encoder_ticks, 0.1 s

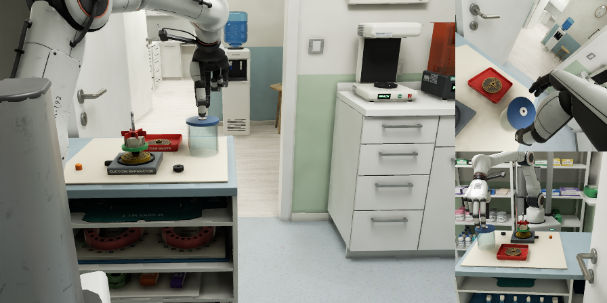R joints 46 19 79 7 61 -56, 586 -420 156, -1 1 -100, 96 -27 -1, 108, tips 21 2 176, 33 131 178, 9 131 178, -14 57 94, -31 56 84. Torso joints 426. Base. Camera -517 -143 397, 90 -29 -32, -31 -95 -1
2572,2266,2944,2123,2742,1412,108,21,2,176,33,131,178,9,131,178,-14,57,94,-31,56,84,426,0,0,2048

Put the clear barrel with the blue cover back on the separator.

2572,2262,2957,2129,2726,1412,108,21,2,176,33,131,178,9,131,178,-14,57,94,-30,55,84,426,0,0,2048
